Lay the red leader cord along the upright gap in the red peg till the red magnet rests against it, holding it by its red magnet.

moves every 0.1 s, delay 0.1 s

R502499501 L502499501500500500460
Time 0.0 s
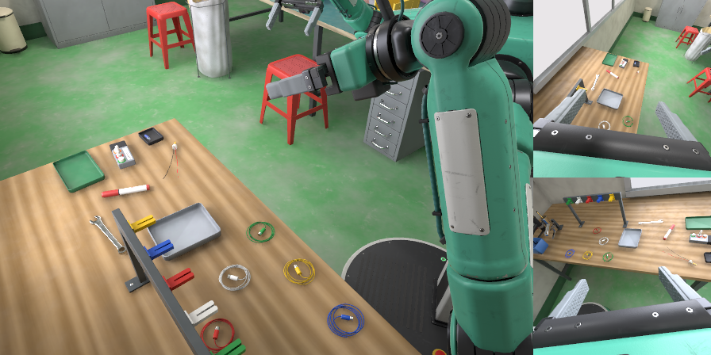C541 R512598513460559430416507554110e590625594 L509562376435550557568505573110e569616306

L498507500500500500460
L491519498500500500462
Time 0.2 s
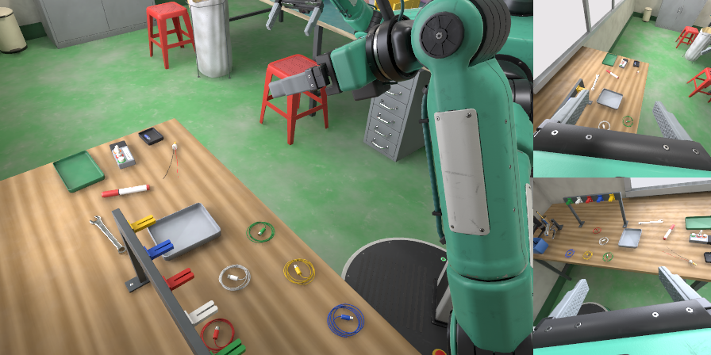C541 R512598513460559430416507554110e590625594 L508564375435550557568505573070e569617306

L484532497
L479542496500499500500
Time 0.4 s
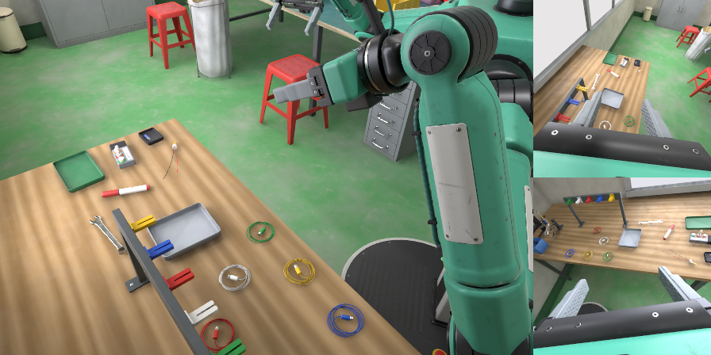C541 R512598513460559430416507554110e590625594 L504571375435550557568505573062e571622307

L479544495500493500500
L481540495500486500500e519523505
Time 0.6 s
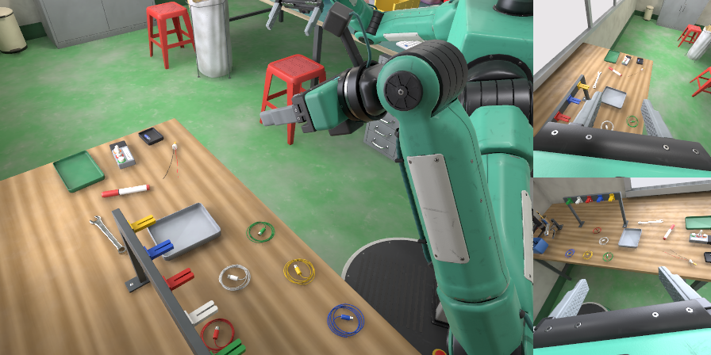C541 R512598513460559430416507554110e590625594 L500579373433550555566505575062e575630309

L484535495499481499500
L485533494499479499500
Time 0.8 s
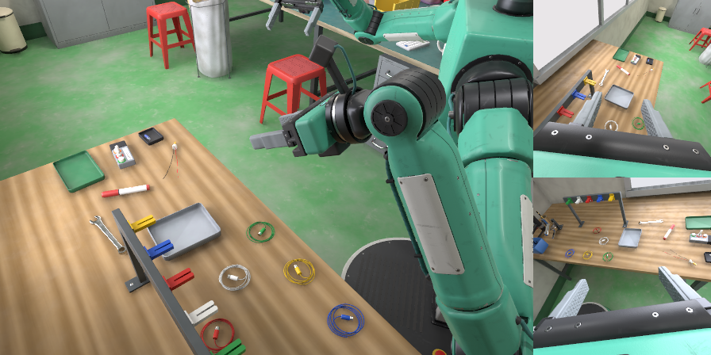C541 R512598513460559430416507554110e590625594 L495588372426551543552505585062e579633309

L486533493500479499500
L486534493500480499500
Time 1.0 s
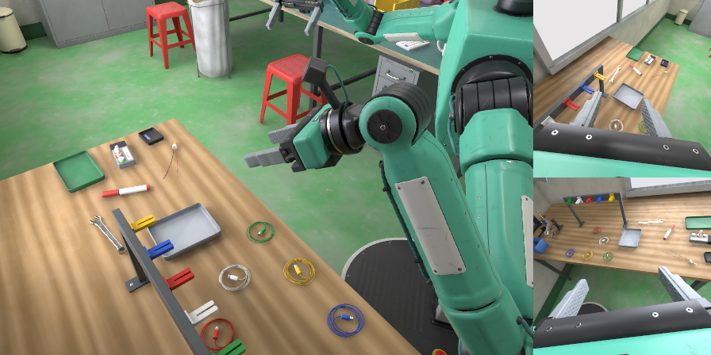C541 R512598513460559430416507554110e590625594 L493594371421551534542504590062e582636310

L487534494500480499500
L488534494500480499500
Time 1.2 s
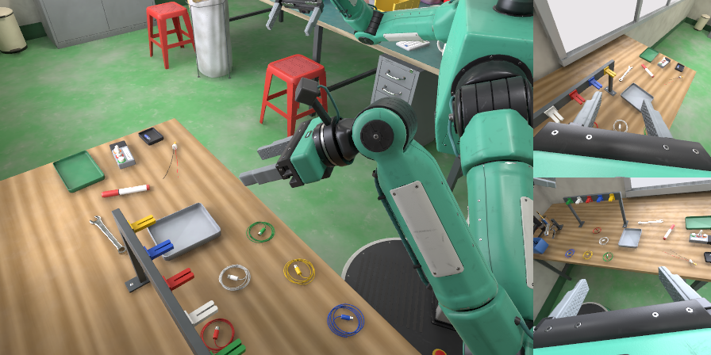C541 R512598513460559430416507554110e590625594 L489601369418552523529504596062e584637310

L489534494500479499500e506497498
L489534494500479499500e502493496
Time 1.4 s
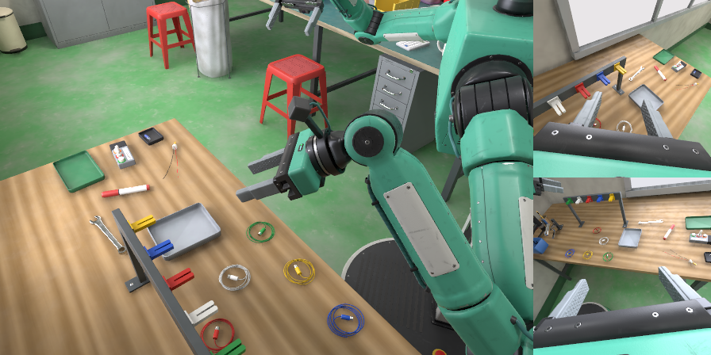C541 R512598513460559430416507554110e590625594 L486611368415553508511503599062e586637310

L490534494500480499500e497492496
R501500500 L490535493500480499500e492492497
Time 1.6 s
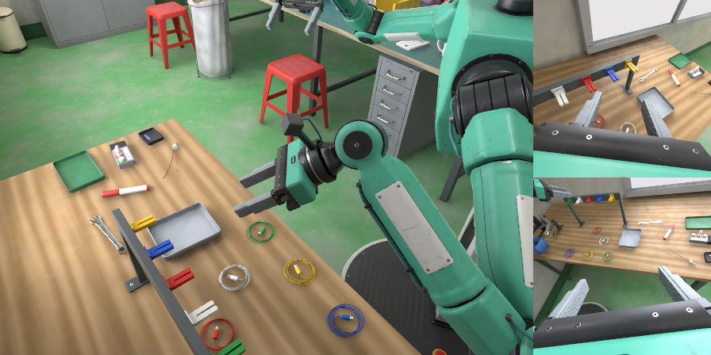C541 R512598513460559430416507554110e590625594 L484616367415553499500503600062e586636310

L491535493500480499500e488490497
L491535493501480499500e483486497
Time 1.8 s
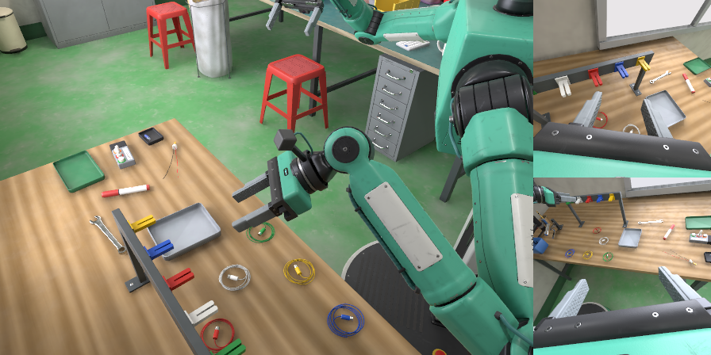C541 R512598513460559430416507554110e590625594 L482624365417554487486503599062e584634309

L492535494501480499500e477486499
L493535494501479499500e472486500
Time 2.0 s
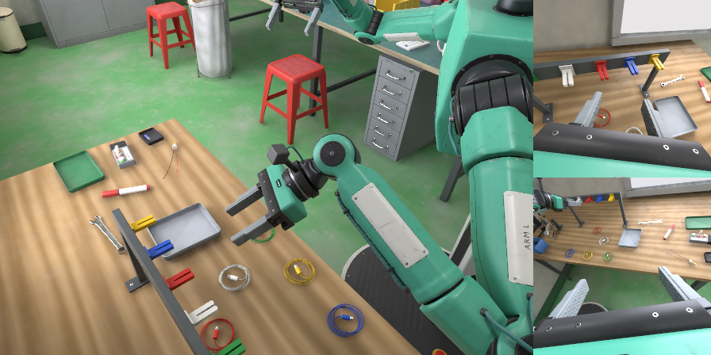C541 R512598513460559430416507554110e590625594 L479634363421554472468502595062e580632309

L494534495501480498500e468473496
L494533495501481498500e462457495
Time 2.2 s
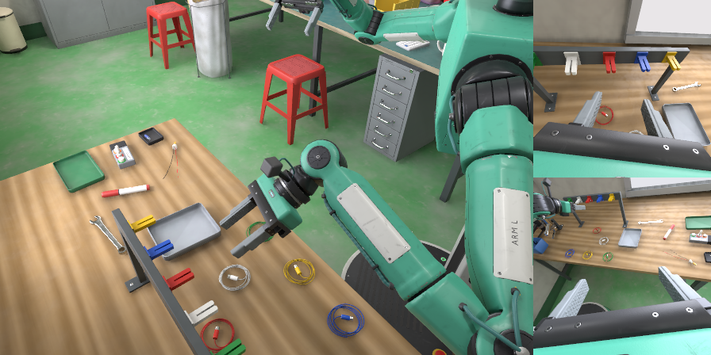C541 R512598513460559430416507554110e590625594 L478639363425555464458502591062e573627308

L495531494501483499500e463459499
L496529494501484499500e467475505
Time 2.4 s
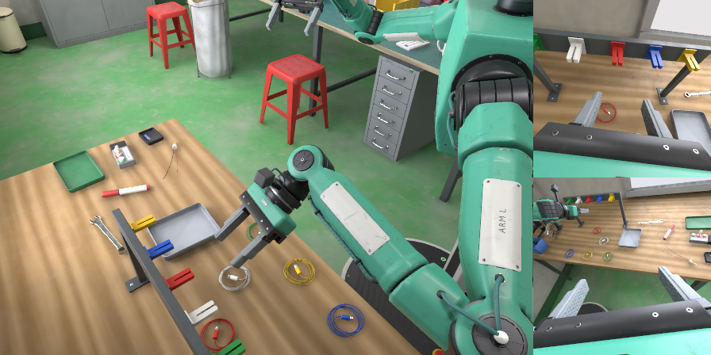C541 R512598513460559430416507554110e590625594 L476647361431556453444501583062e566618308

L497527495501485499500e471490509
L497527495501485499500e474501512
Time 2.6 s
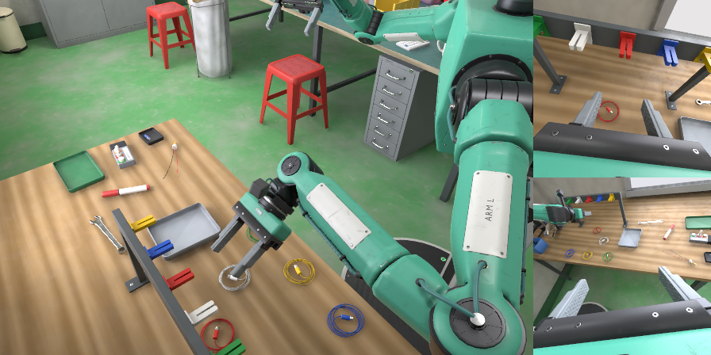C541 R512598513460559430416507554110e590625594 L476651359436556448437501578062e559615309

L497532495501484499500e476511515
L497534494501482499500e478520518
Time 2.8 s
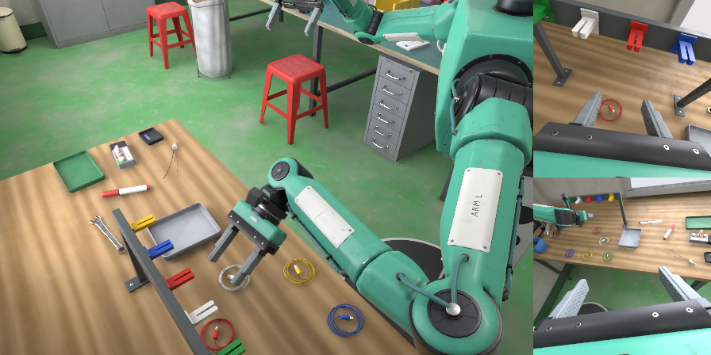C541 R512598513460559430416507554110e590625594 L474660357445557439426501568062e555617312

L496535494501481499500e480525520
L497536493501480499500e481525521
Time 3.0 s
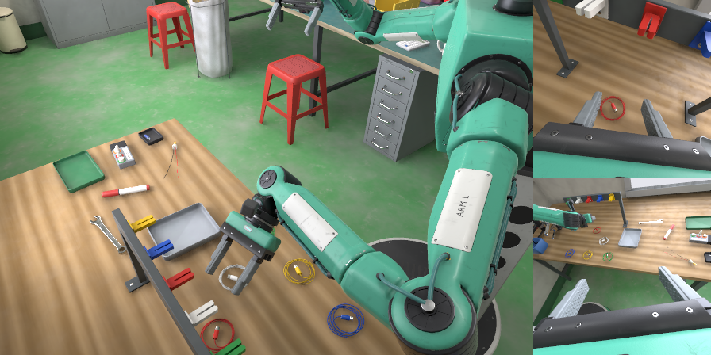C541 R512598513460559430416507554110e590625594 L473667356454557432417501556062e551621316

L497536491501480499500e482521520
L497533491501481500500e483515518
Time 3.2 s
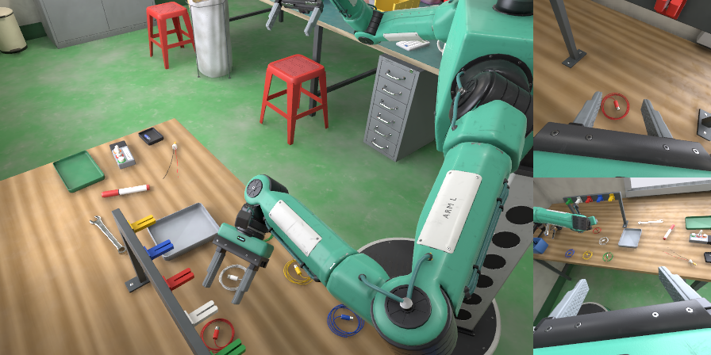C541 R512598513460559430416507554110e590625594 L473673354462558428412501547062e547626320

L497530491501483500500e483509516
L498524492501486500500e485505514
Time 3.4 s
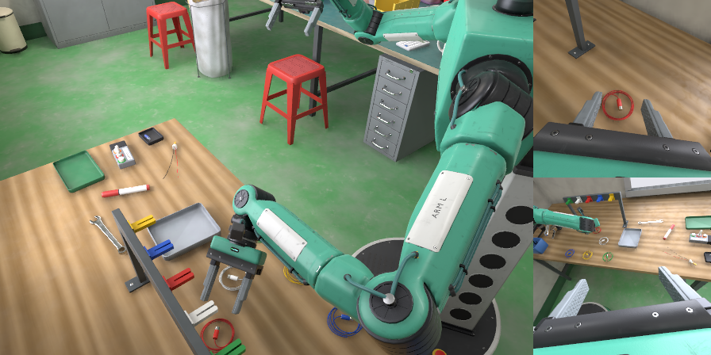C541 R512598513460559430416507554110e590625594 L472680352472558424406500535062e544628323

L499518493501489500500e487502511
L499510496501493500500e491500507
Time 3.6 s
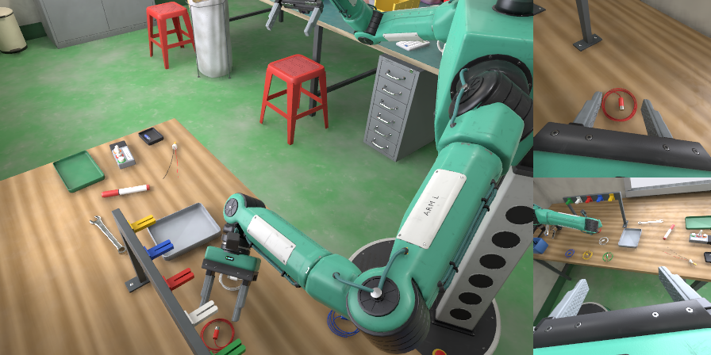C541 R512598513460559430416507554110e590625594 L471684350478559422404500527062e541628325

L500504499500497500500e495500504
hold
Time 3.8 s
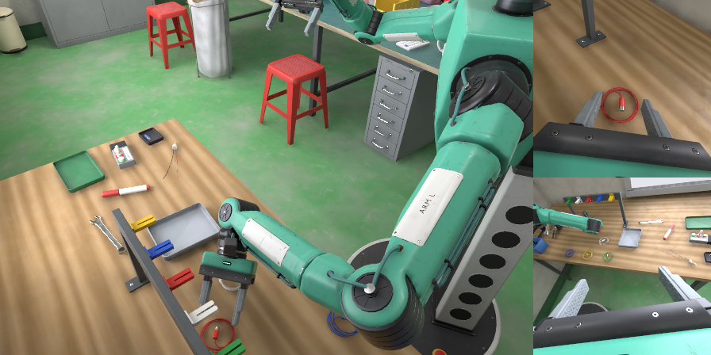C541 R512598513460559430416507554110e590625594 L471686350481559422403500524062e540628326

hold
hold
hold
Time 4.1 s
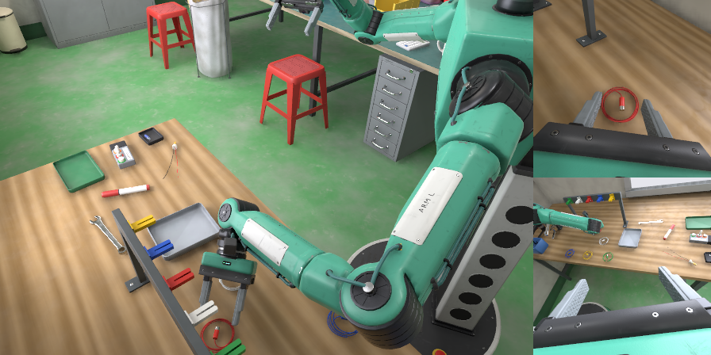C541 R512598513460559430416507554110e590625594 L471686350480559422403500524062e540628326

hold
L502497500
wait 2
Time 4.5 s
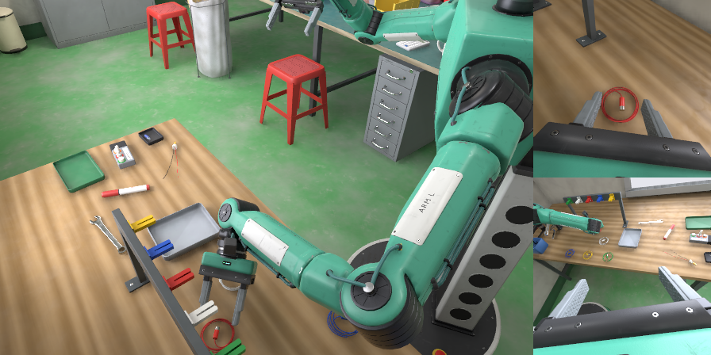C541 R512598513460559430416507554110e590625594 L471685350480559422403500524062e540627325

hold
L499503497500497500460e496499503
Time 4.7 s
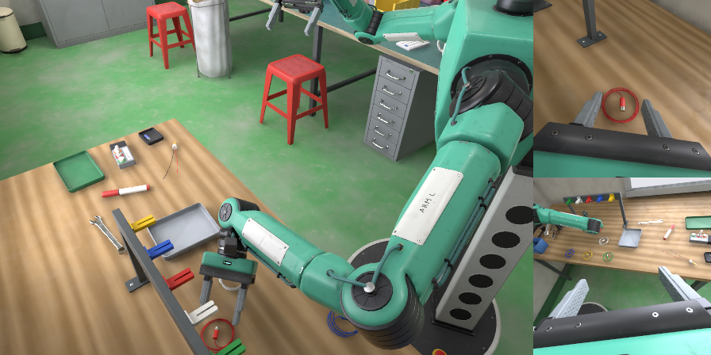C541 R512598513460559430416507554110e590625594 L471685350480559422403500524062e540627325

L497507493500495500500e492497505
L496511491500494500500e491497506
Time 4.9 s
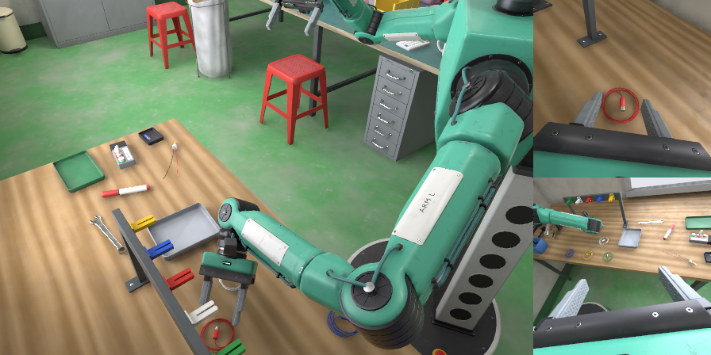C541 R512598513460559430416507554110e590625594 L471686349483559421402500522041e539626326

L497512492500494500500e491498507
L498511495e493499506
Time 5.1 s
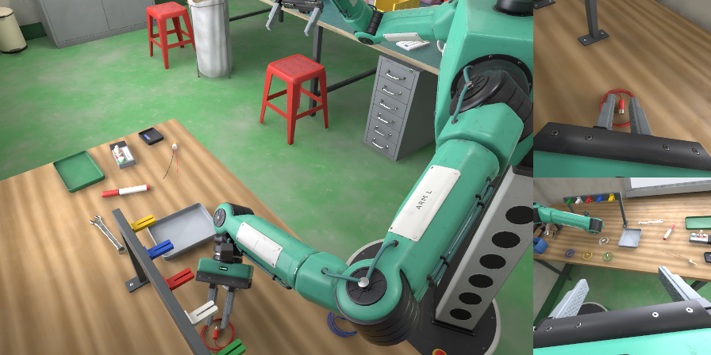C541 R512598513460559430416507554110e590625594 L470689347486559420402500517022e537626327

L500509498e494500505
L501506500e496499503
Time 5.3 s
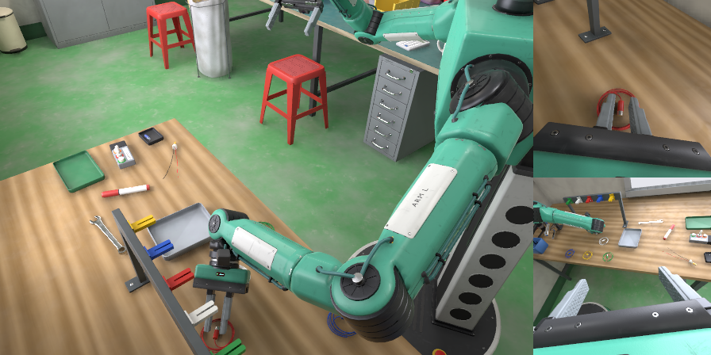C541 R512598513460559430416507554110e590625594 L469691345488559420401500515022e536626328

L501503501e496498503
hold
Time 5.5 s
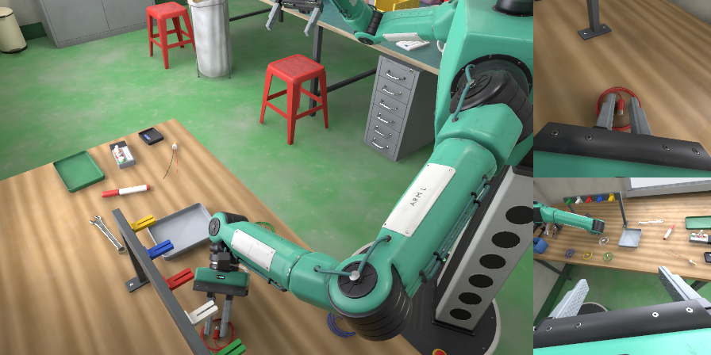C541 R512598513460559430416507554110e590625594 L469693345488559420401500515022e536625328

hold
hold
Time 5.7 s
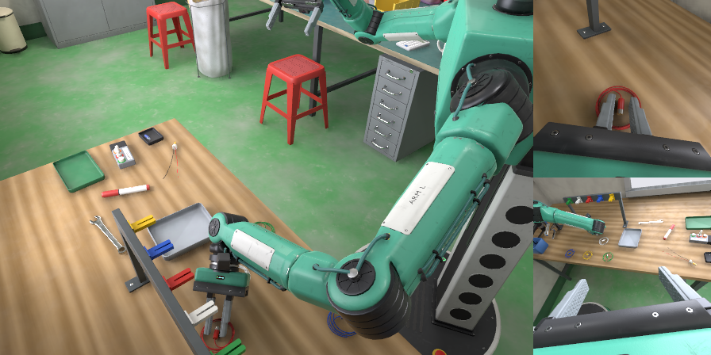C541 R512598513460559430416507554110e591625594 L469693346488559420401500515022e536625328

L501499500500500500478
hold
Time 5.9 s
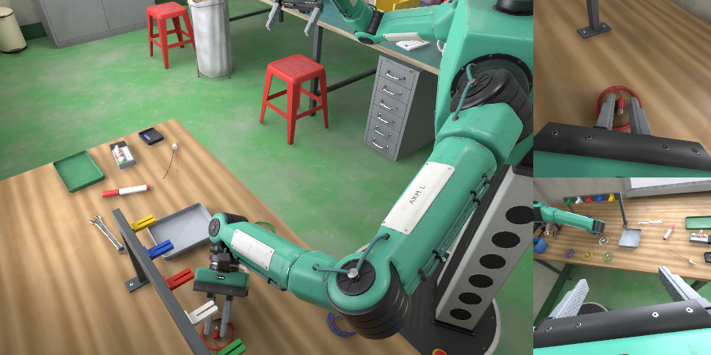C541 R512598513460559430416507554110e591625594 L469693346488559420401500515019e536625328

hold
hold
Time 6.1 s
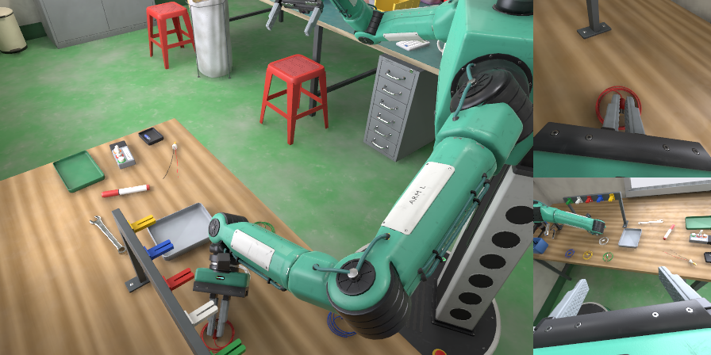C541 R512598513460559430416507554110e591625594 L469693345488559420401500515009e536625328

hold
hold
L501489501
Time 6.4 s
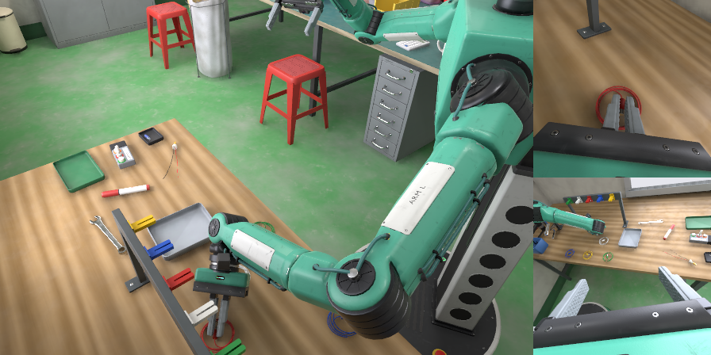C541 R512598513460559430416507554110e591625594 L469693345488559420401500515009e536625328

L502478501501501500500
L504464503502506500500
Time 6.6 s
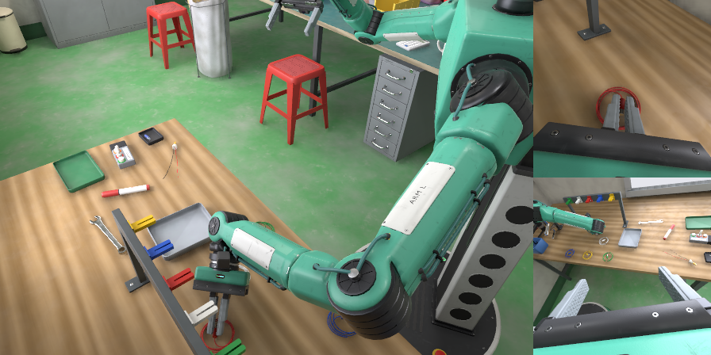C541 R512598513460559430416507554110e591625594 L469689346487559421401500516009e536623327

L507454506502511500500
L509449509501515500500
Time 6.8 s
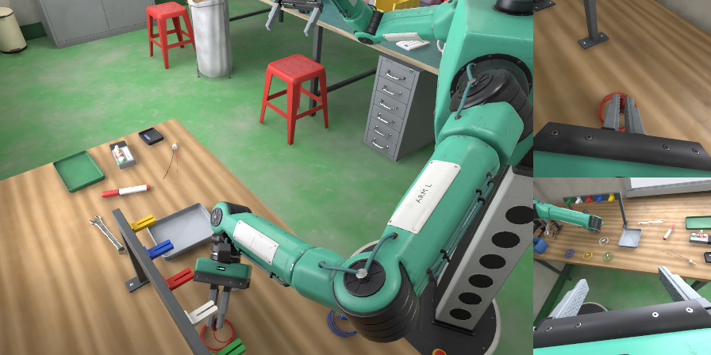C541 R512598513460559430416507554110e591625594 L471678347479561424403500526009e538618323

L510449511501517500500
L510450511501517500500
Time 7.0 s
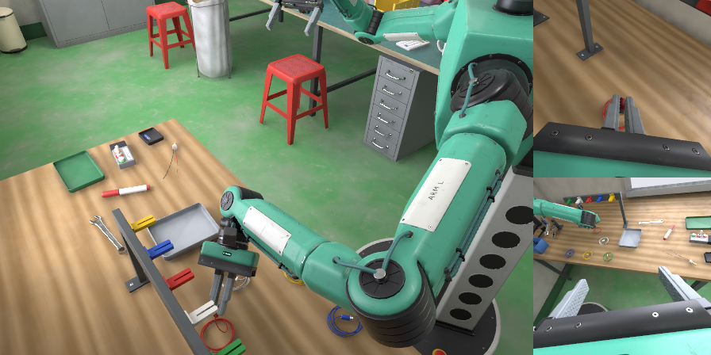C541 R512598513460559430416507554110e591625594 L473667350470562427408500538009e542612319

L509450510500517500500
L507449509500517500500
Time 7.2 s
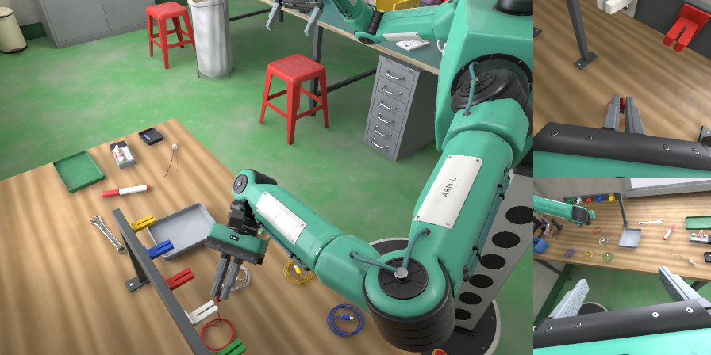C541 R512598513460559430416507554110e591625594 L474660352463562430412500547009e545607315

L505448508500517500500
L502447507500517500500
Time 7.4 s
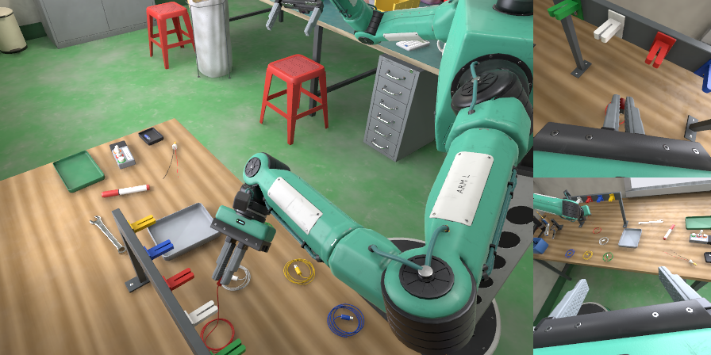C541 R512598513460559430416507554110e590625594 L475647354453562437420500560009e549601312

L499448505499518501500
L495448503499518501500
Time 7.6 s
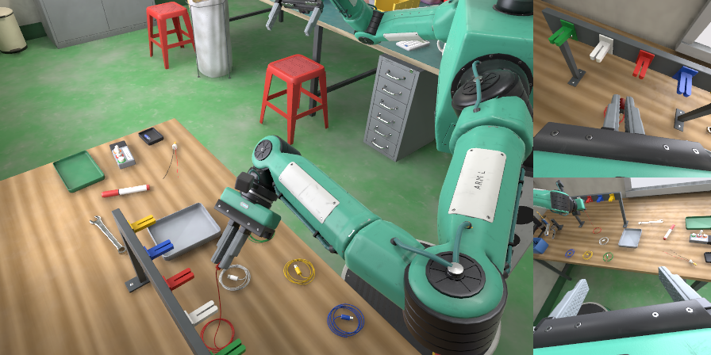C541 R512598513460559430416507554110e590625594 L475639354447562441426500567009e553596309

L492453501499517502500
L488479498499512502500
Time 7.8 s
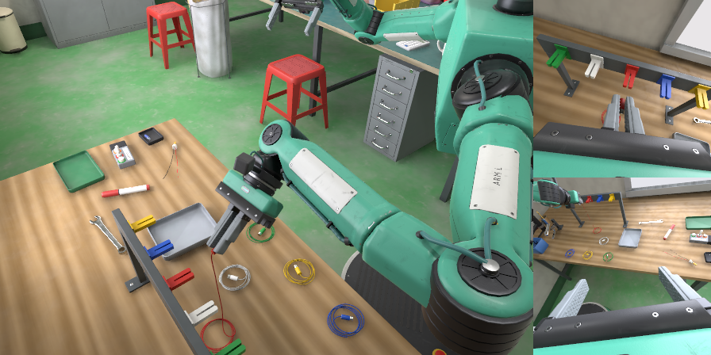C541 R512598513460559430416507554110e590625594 L473629355440561448435500576009e558592307

L486506494499507501500
L488520494499504501500
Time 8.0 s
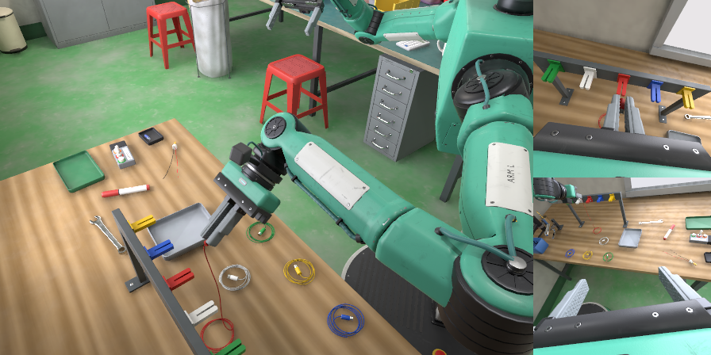C541 R512598513460559430416507554110e591625594 L470629353437560451439500579009e559591306

L494517495
L500510498
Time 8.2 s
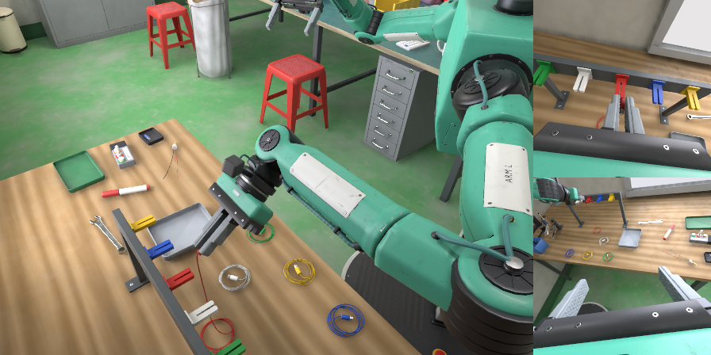C541 R512598513460559430416507554110e590625594 L468633352435559452440500580009e560591306

hold
hold
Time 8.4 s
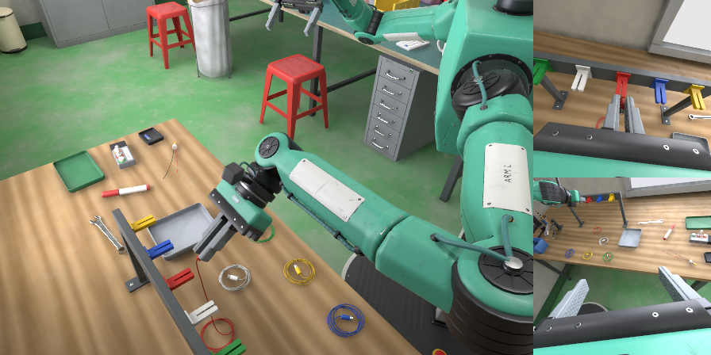C541 R512598513460559430416507554110e590625594 L468634352435559452440500580009e560591306

hold
hold
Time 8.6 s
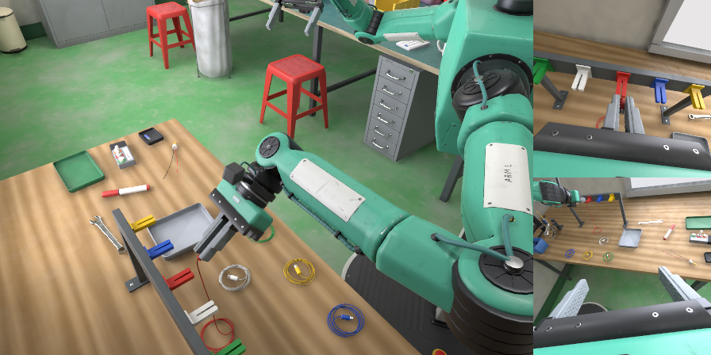C541 R512598513460559430416507554110e590625594 L468634352435559452440500580009e560591306

hold
hold
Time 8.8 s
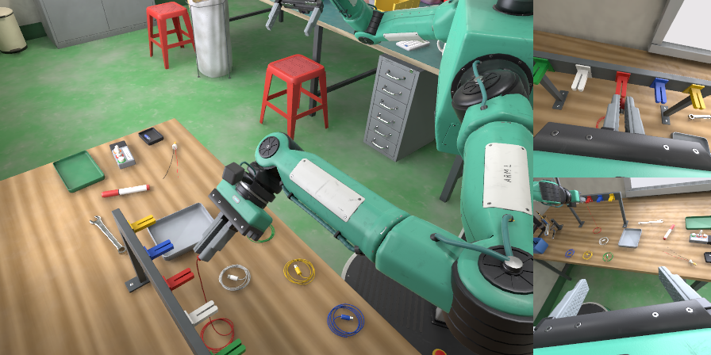C541 R512598513460559430416507554110e590625594 L468634352435559452440500580009e560591306

hold
hold
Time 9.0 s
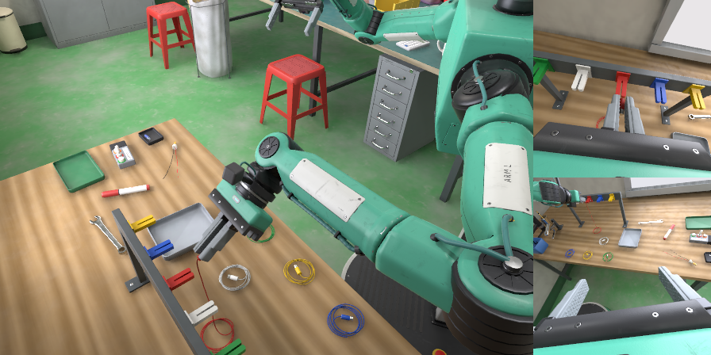C541 R512598513460559430416507554110e590625594 L468634352435559452440500580009e560591306

hold
hold
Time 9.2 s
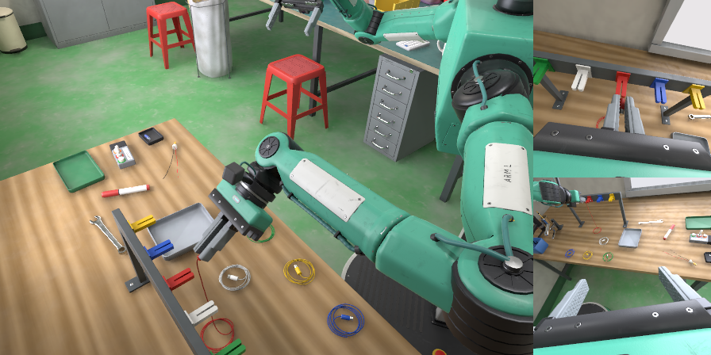C541 R512598513460559430416507554110e590625594 L468634352435559452440500580009e560591306

hold
L499503498
L496507496
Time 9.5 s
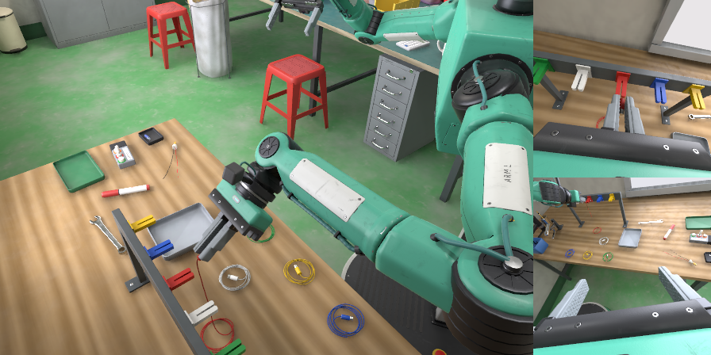C541 R512598513460559430416507554110e590625594 L468634352435559452440500580009e560591306

L494506495
L493502495
